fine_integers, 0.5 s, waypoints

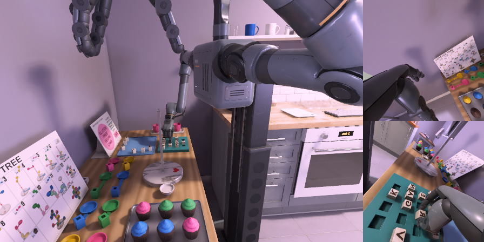R 217 -387 41, 1 0 -100, 49 87 0, 7, tips 17 29 123, 25 60 125, 6 45 63, -14 43 57. L 391 464 571, 0 0 -100, -100 0 0, 96, tips 17 13 122, 29 -106 123, 6 -107 125, -18 -107 121. Base. Camera 395 752 549, -21 -93 -31, -97 23 -3
21737,-38725,4135,7889,30351,43,652,1692,2950,12333,2466,5990,12492,560,4514,6290,-1355,4276,5658,39101,46368,57090,22208,-22217,9,9600,1687,1269,12194,2906,-10602,12347,560,-10694,12458,-1799,-10700,12100,0,0,0

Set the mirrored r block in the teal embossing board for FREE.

21759,-38754,3896,7888,30347,43,466,1690,2946,12333,2466,5997,12493,560,4516,6281,-1347,4286,5661,39110,46368,57087,22209,-22218,12,9600,1687,1269,12194,2906,-10602,12347,560,-10694,12458,-1799,-10700,12100,4,-11,2
